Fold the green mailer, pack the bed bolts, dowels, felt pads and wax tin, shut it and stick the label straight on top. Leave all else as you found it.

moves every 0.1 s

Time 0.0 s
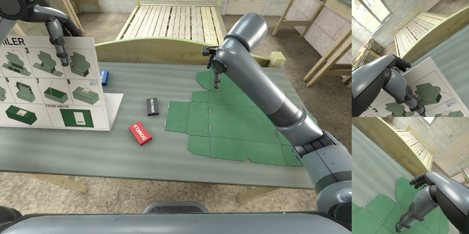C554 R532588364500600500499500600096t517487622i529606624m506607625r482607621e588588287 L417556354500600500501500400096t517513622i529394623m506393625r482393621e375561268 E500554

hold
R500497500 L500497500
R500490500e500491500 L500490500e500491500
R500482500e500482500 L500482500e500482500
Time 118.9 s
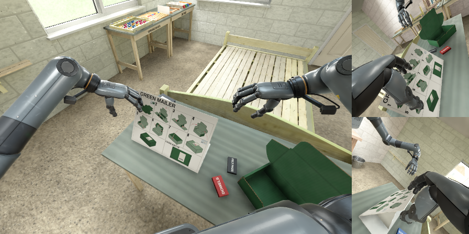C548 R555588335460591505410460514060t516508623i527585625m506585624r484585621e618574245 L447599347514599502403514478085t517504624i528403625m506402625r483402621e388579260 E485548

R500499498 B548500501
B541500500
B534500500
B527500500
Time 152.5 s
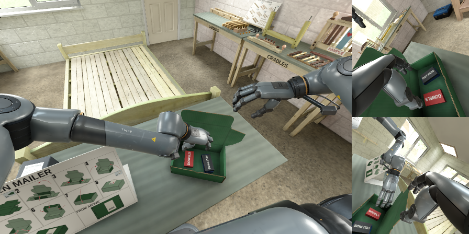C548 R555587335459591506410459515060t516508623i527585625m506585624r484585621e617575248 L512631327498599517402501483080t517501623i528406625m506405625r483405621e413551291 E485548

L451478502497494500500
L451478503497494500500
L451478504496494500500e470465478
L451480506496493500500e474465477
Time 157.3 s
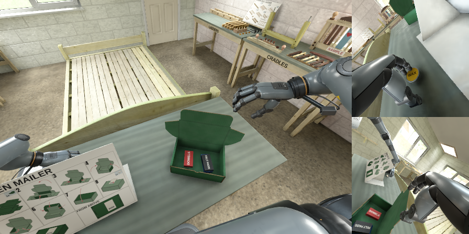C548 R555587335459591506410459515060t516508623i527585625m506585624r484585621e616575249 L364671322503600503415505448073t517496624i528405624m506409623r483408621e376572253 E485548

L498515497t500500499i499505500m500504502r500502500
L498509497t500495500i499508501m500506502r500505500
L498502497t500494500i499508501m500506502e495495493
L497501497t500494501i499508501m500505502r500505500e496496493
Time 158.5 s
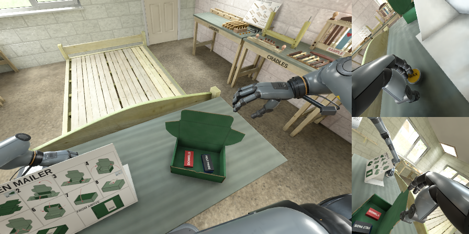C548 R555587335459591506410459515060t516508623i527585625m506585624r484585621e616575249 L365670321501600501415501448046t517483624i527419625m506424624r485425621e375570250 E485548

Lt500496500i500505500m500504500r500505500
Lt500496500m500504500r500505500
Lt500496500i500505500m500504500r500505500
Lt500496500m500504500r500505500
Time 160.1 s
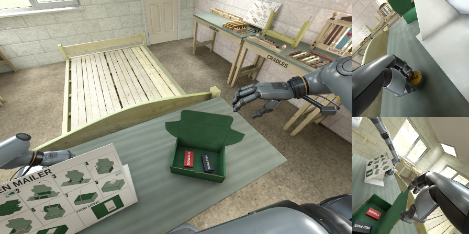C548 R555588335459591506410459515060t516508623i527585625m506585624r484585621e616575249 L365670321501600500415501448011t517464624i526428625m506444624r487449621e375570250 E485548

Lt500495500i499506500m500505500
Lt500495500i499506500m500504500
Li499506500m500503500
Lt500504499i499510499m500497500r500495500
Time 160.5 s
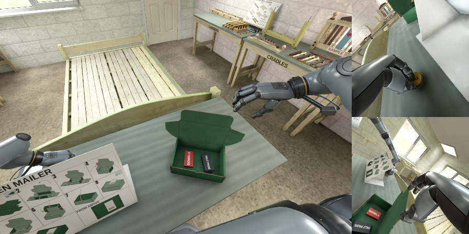C548 R555588335459591506410459515060t516508623i527585625m506585624r484585621e616575249 L365670321501600500415501448004t517461624i525432625m506448624r487449621e375570250 E485548

L498500499t500511499i499506499m500489500r499491499
L498494499t500518498i500498499m500484500r499486500
L499490501t500519499i501487500m500483500r499485500
L501492502t500517500i502483500m500483500r499484500
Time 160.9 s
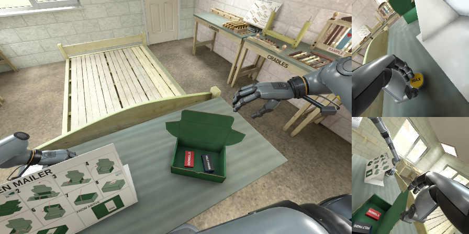C548 R555587335459591506410459515060t516508623i527585625m506585624r484585621e617575248 L365668320500600500415500448028t517477623i525433624m506433624r486435621e375568248 E485548

L502495502t500516501i502482501m500485501r498481500
L503497502t500516500i502482500m500483500r498479500
L502497502t500512500i501487500m500485500
L502497501r499491500
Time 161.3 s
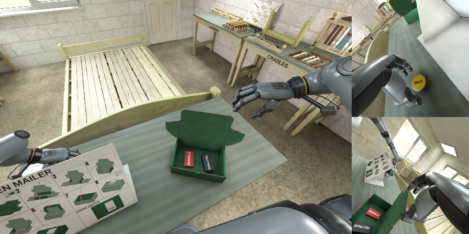C548 R555587335459591506410459515060t516508623i527585625m506585624r484585621e617575248 L366666321500600500414500448068t517496623i527410625m506412625r484411621e374567248 E485548

L502497501t500503500
L502497501
L502497502
L502498502
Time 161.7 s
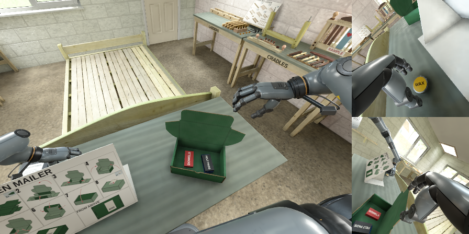C548 R555587335459591506410459515060t516508623i527585625m506585624r484585621e617575249 L367665322500600500414500448075t517499623i528408625m506408625r483408621e374566248 E485548

L502498502
L502497502
hold
hold
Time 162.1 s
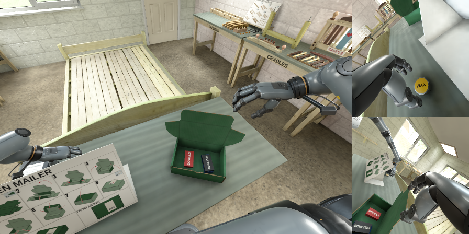C548 R555587335459591506410459515060t516508623i527585625m506585624r484585621e617575249 L367664322500600500415500448075t517499623i528408625m506407625r483408621e373566248 E485548

hold
L501507494
L502514489
L502519490
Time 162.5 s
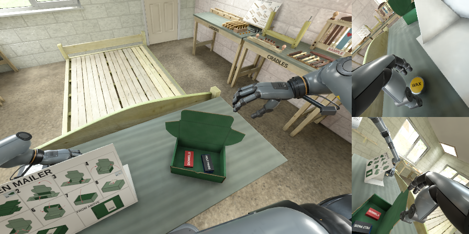C548 R555588335459591506410459515060t516508623i527585625m506585624r484585621e617575248 L368667320500600500415500448075t517499623i528408625m506407625r483408621e373567246 E485548

L502520494
L500516498
L500511499
L500505500
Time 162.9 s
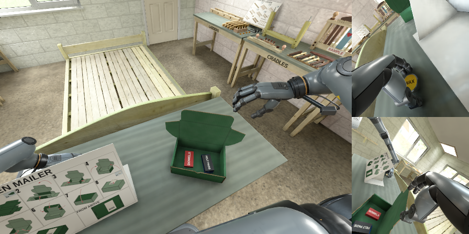C548 R555588335459591506410459515060t516508623i527585625m506585624r484585621e617575248 L368674318500600500414500448075t517499623i528408625m506408625r483408621e375572248 E485548

hold
hold
Lt500494500i500505500m500505500r500504500
hold
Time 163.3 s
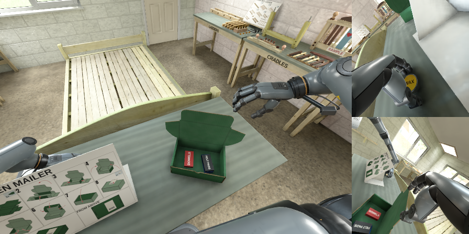C548 R555588335459591506410459515060t516508623i527585625m506585624r484585621e617575249 L368674319500600500414500448070t517496623i527411625m506410625r484410621e375572248 E485548

Lt500494500i500505500m500505500r500504500
Lt500494500i500505500m500505500r500505500
Lt500495500i500505500m500505500
Lt500495500i500505500m500505500r500505500
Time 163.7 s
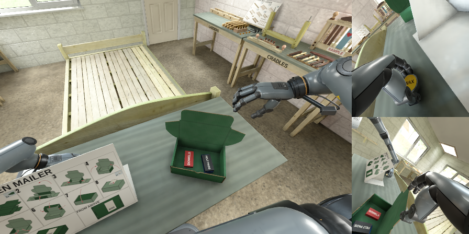C548 R555588335459591506410459515060t516508623i527585625m506585624r484585621e617575249 L368674319500600500414500448058t517490623i527416625m506415624r484414621e375572248 E485548

Lt500496500i500505500m500505500r500505500
Lt500496500i500505500m500505500r500505500
Lt500496500i500505500m500505500r500505500
Lt500496500i500505500m500505500r500505500
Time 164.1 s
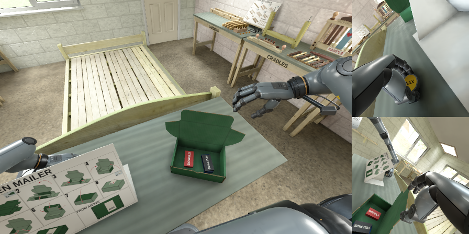C548 R555588335459591506410459515060t516508623i527585625m506585624r484585621e617575248 L368674319500600500414500448047t517485623i526423625m506421625r485421621e375572248 E485548

Lt500496500i500505500m500505500r500505500
Lt500501500i500502500m500500501r500505500
Lt500497500m500500499r500505500
Lt500494500i500502500
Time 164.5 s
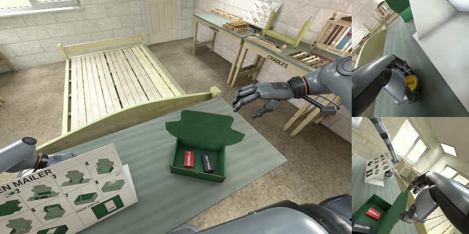C548 R555588335459591506410459515060t516508623i527585625m506585624r484585621e617575249 L368674319500600500414500448045t517485624i526424625m506422624r485427621e375572248 E485548

Lm500502500
Li500503499r500501500
Lt501495499i500504499m500503500r500501500
hold
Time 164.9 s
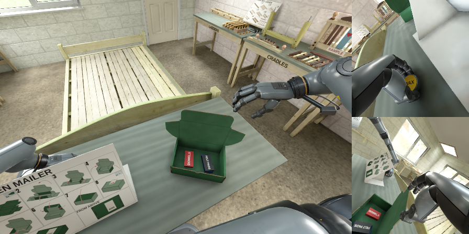C548 R555588335459591506410459515060t516508623i527585625m506585624r484585621e617575249 L368674319500600500414500448044t517484624i526425624m506422625r485429621e375572248 E485548

Li500503500
hold
hold
L500493500e497492500
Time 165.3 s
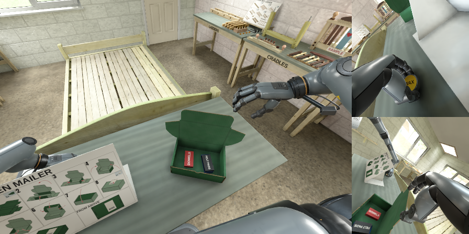C548 R555588335459591506410459515060t516508623i527585625m506585624r484585621e617575249 L368674319500600500414500448044t517484623i526425625m506422625r485429621e375572248 E485548

L500484500
L501467502
L505453504
L512448510e491463489
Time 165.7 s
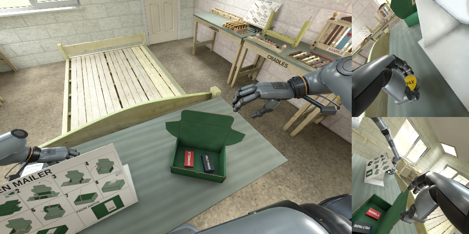C548 R555587335459591506410459515060t516508623i527585625m506585624r484585621e617575249 L370658320499600500415500448044t517484623i526425625m506422625r485429621e371562244 E485548

L520451514
L525453518
L526455520
L526455520
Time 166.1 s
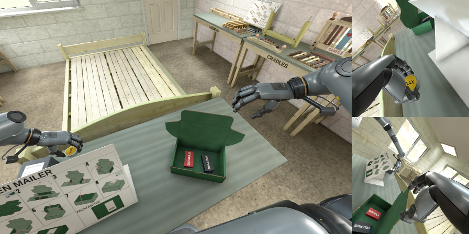C548 R555588335459591506410459515060t516508623i527585625m506585624r484585621e617575248 L380639327500600500415499448044t517484623i526425625m506422625r485429621e369550241 E485548

L524458518
L515473511
hold
hold
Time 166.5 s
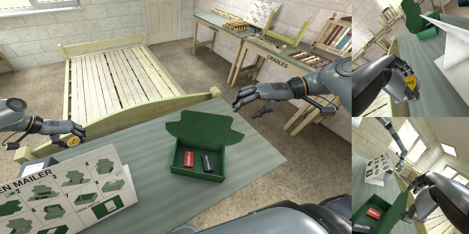C548 R555588335459591506410459515060t516508623i527585625m506585624r484585621e616575248 L385630331500600500415499448044t517484623i526425625m506422625r485429621e369546242 E485548

hold
hold
B500500499
B500500491
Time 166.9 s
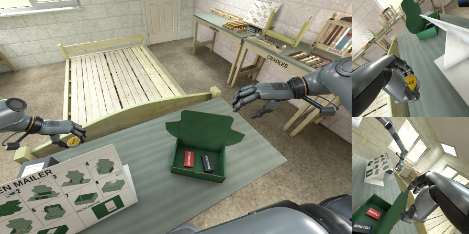C548 R555588335459591506410459515060t516508623i527585625m506585624r484585621e617575249 L385630331500600500415500448044t517484623i526425625m506422625r485429621e370546242 E485548

B500500475
R501500500 B500500457
L502499501 B500500442
R503500500 B500500434
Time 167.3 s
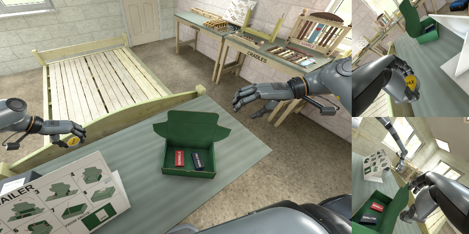C548 R555588335459591506410459515060t516508623i527585625m506585624r484585621e616575251 L386630331500600500415500448044t517484623i526425625m506422625r485429621e369546239 E485548

L503499501 B500500431
R501500499 B500500433
B500500441
B500500452
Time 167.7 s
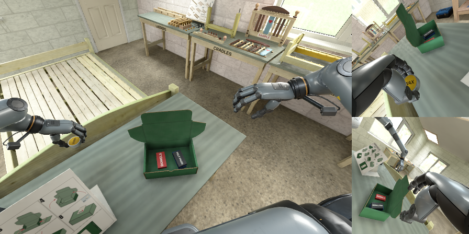C548 R555588335459591506410459515060t516508623i527585625m506585624r484585621e616575250 L386630332500600499415500448044t517484623i526425625m506422625r485429621e369546240 E485548

L498500499 B500500468
R498500500 B500500486
R497500500 L498500498e500497500
Le500497501
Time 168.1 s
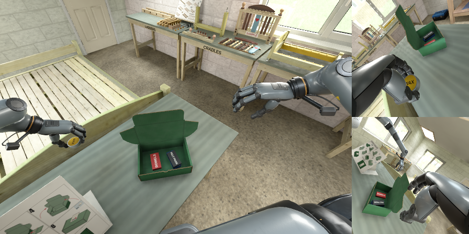C548 R555588335459591506410459515060t516508623i527585625m506585624r484585621e616575248 L385630331500600499415499448044t517484623i526425625m506422625r485429621e369545242 E485548

R499499500
L500500500
hold
hold
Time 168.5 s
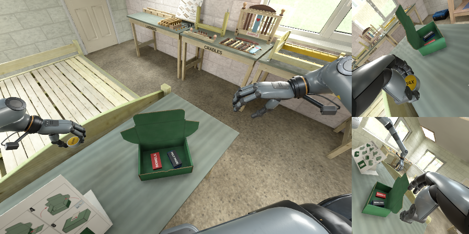C548 R555587335459591506410459515060t516508623i527585625m506585624r484585621e616575249 L385629331500600500415500448044t517484623i526425625m506422625r485429621e370545242 E485548

hold
hold
L521497494500502500500
L542494488500504500500
